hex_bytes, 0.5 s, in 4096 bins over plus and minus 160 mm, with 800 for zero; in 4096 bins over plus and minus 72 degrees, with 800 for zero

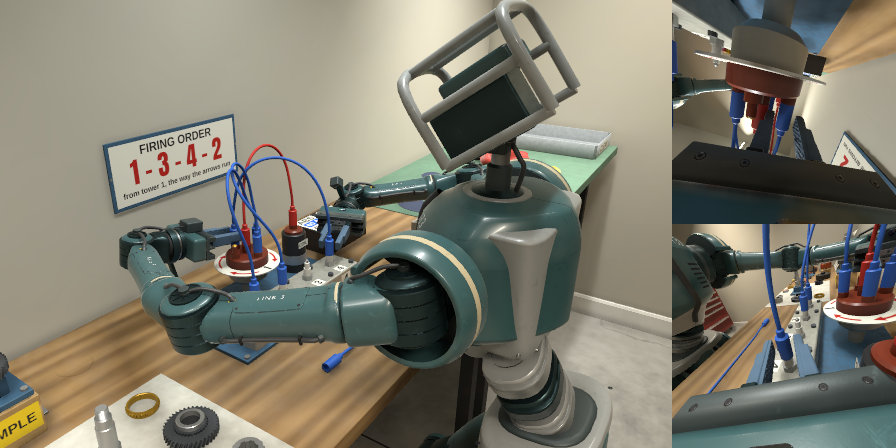R -16 520 1134, -26 15 -95, -96 -1 27, 27. L -227 479 1090, 71 14 69, -70 0 71, 27. Base. Camera 1466, 0 39 92, 100 1 0

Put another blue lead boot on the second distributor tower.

83D7CC6C27F1711831C0F7AA7A36007F48FA7E9C09800800800
